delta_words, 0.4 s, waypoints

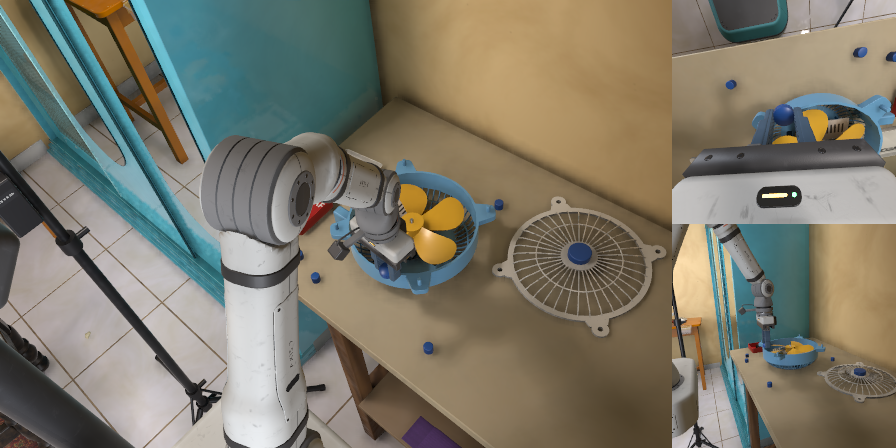R -58 963 644, 0 100 1, -68 -1 74, 27. Camera 1095, -12 78 61, 99 16 0

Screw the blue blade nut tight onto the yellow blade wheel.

R right 45 up 20 away 124 ccw 3 close 27
